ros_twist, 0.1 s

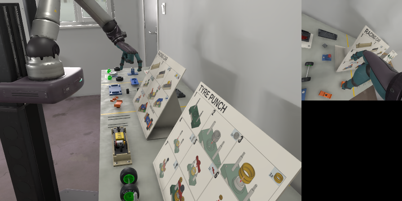R 314 343 176, -4 -15 -99, 97 -26 0, 90, tips 15 -6 125, 24 99 126, 7 100 125, -10 40 66, -22 39 60. Base. Camera 631 -906 482, -16 92 -35, 99 16 -3

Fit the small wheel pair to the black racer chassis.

twist: {linear: {x: -0.032, y: 0.219, z: 0.023}, angular: {x: 0.02, y: 0.01, z: 1.09}}
gripper: {position: 0.090}
thumb: {thumb_x: 0.000, thumb_y: 0.000, thumb_z: 0.000}
index: {index_x: 0.000, index_y: 0.000, index_z: 0.000}
middle: {middle_x: 0.000, middle_y: 0.000, middle_z: 0.000}
ring: {ring_x: 0.000, ring_y: 0.000, ring_z: 0.000}
little: {little_x: 0.000, little_y: 0.000, little_z: 0.000}
cmd_vel: {linear: {x: 0.000, y: 0.000}, angular: {z: 0.00}}
